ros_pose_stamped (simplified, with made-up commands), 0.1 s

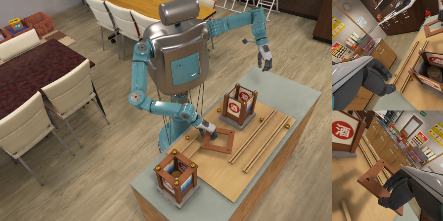R 569 -100 981, 1 3 -100, 68 73 3, 26, tips 15 21 124, 21 62 126, 5 62 125. L 399 361 1154, 0 0 -100, -100 0 0, 20, tips 15 -29 125, 21 -64 125, 5 -65 125. Base. Camera 1279 -565 2101, -65 22 -73, 42 90 -10
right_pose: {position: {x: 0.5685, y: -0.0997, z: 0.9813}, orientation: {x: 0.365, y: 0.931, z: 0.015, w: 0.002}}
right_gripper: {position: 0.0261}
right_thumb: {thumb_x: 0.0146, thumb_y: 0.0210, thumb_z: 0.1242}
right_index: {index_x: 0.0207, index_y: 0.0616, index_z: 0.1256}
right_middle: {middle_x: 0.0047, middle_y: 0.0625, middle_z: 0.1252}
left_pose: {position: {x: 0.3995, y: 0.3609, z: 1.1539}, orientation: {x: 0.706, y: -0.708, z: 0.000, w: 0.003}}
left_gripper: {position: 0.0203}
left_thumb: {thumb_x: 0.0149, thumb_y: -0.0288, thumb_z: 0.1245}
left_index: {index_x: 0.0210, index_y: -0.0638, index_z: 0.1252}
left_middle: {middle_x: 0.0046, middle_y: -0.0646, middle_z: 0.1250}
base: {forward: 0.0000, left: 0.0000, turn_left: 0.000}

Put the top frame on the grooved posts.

right_pose: {position: {x: 0.5561, y: -0.0746, z: 1.0144}, orientation: {x: 0.291, y: 0.957, z: 0.016, w: -0.002}}
right_gripper: {position: 0.0113}
right_thumb: {thumb_x: 0.0180, thumb_y: 0.0497, thumb_z: 0.1156}
right_index: {index_x: 0.0201, index_y: 0.0432, index_z: 0.1186}
right_middle: {middle_x: 0.0042, middle_y: 0.0543, middle_z: 0.1217}
left_pose: {position: {x: 0.3994, y: 0.3609, z: 1.1540}, orientation: {x: 0.706, y: -0.708, z: 0.000, w: 0.002}}
left_gripper: {position: 0.0206}
left_thumb: {thumb_x: 0.0148, thumb_y: -0.0289, thumb_z: 0.1245}
left_index: {index_x: 0.0210, index_y: -0.0639, index_z: 0.1252}
left_middle: {middle_x: 0.0047, middle_y: -0.0646, middle_z: 0.1250}
base: {forward: 0.0001, left: -0.0001, turn_left: 0.000}
